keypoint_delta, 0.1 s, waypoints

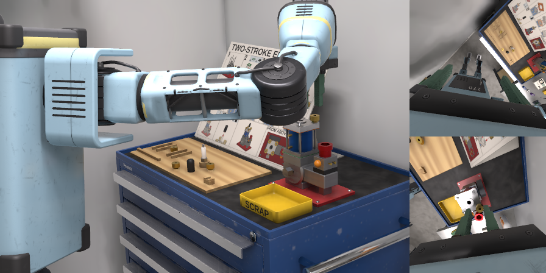R 216 356 1389, 0 100 0, 90 0 43, 27. L -304 81 1588, 0 100 0, 93 0 -38, 110. Base. Camera 558, -2 29 96, 100 6 0

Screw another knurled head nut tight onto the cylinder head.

R465498520512500485488500516 L499499500501500499501501500 B499499500
